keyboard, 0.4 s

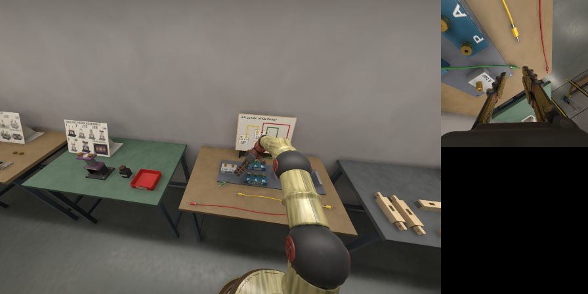R 128 800 643, -50 86 -12, -45 -37 -81, 40. Base. Camera 960, 0 67 74, 100 0 0

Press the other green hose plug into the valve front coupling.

> a48 f27 w3 i11 q26 l7
